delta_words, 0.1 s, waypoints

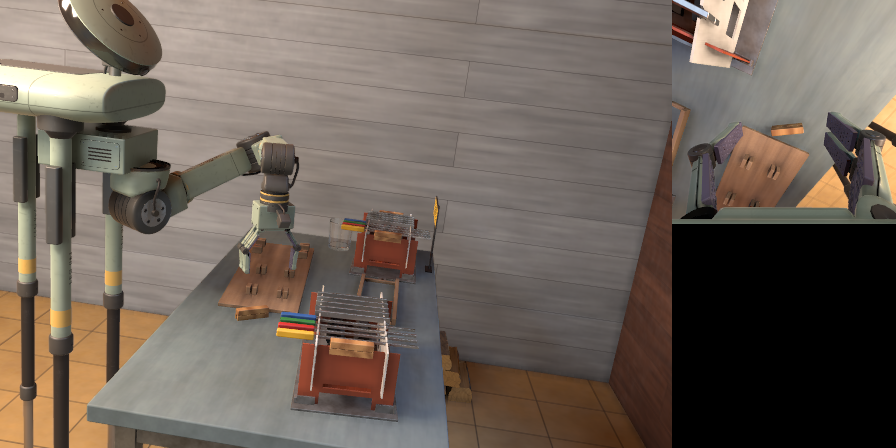R -96 503 1435, 1 100 -1, -92 1 -39, 100. Base. Camera 659, 3 26 96, 99 -11 0

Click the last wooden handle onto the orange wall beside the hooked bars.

R left 24 down 28 away 42 tipaway 1 ccw 1 tipleft 1 B500500500
